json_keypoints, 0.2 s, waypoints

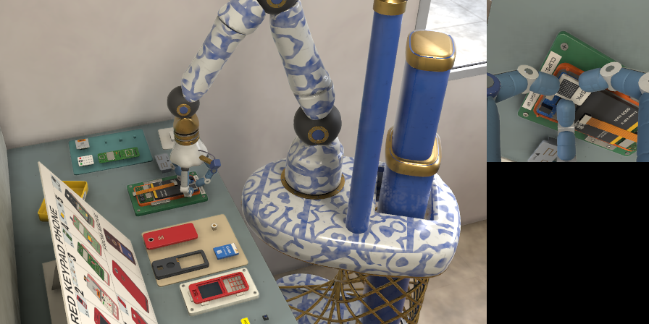R 353 74 21, -3 -2 -100, 86 51 -3, 21, tips 0 -17 132, 18 9 133, -16 7 132. Base. Camera -25 1241 1000, 17 -79 -59, -98 -21 0
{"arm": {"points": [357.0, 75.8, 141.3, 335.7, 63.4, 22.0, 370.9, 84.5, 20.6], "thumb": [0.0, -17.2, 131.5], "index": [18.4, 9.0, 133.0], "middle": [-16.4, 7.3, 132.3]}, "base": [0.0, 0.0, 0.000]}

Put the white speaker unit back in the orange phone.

{"arm": {"points": [357.2, 75.9, 141.0, 334.5, 62.6, 21.9, 372.4, 85.3, 20.3], "thumb": [0.0, -19.7, 131.5], "index": [19.3, 9.5, 132.9], "middle": [-17.4, 7.8, 132.2]}, "base": [0.1, -0.1, 0.000]}
